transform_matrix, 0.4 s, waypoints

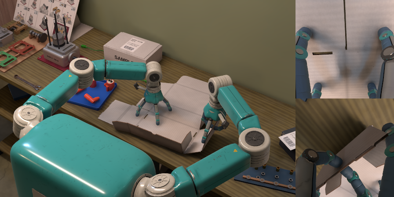R 517 -203 114, -1 7 -100, -10 99 7, 0, tips 0 -14 110, 78 0 120, 0 -2 108, -79 0 121. L 571 98 12, 0 0 -100, 69 72 0, 126, tips 0 73 123, 73 0 123, 0 -73 123, -73 0 123. Base. Camera -624 -695 1296, 63 43 -64, 56 -83 -1
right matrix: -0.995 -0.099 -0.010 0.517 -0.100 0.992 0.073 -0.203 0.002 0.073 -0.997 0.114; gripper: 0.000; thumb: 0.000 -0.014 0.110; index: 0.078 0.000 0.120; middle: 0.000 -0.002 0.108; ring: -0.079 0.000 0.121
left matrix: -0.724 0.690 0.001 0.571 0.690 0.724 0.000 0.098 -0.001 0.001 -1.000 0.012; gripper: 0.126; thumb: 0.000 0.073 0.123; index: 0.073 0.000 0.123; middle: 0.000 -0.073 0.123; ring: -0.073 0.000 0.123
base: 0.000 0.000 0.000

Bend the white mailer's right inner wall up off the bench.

right matrix: -0.995 -0.100 -0.012 0.520 -0.100 0.992 0.074 -0.204 0.005 0.075 -0.997 0.112; gripper: 0.003; thumb: 0.000 -0.017 0.111; index: 0.079 0.000 0.120; middle: 0.000 0.000 0.108
left matrix: -0.723 0.690 -0.010 0.569 0.690 0.723 -0.004 0.100 0.005 -0.010 -1.000 -0.007; gripper: 0.117; thumb: 0.000 0.067 0.125; index: 0.064 0.000 0.126; middle: 0.000 -0.064 0.127; ring: -0.068 0.000 0.125
base: 0.000 0.000 -0.001
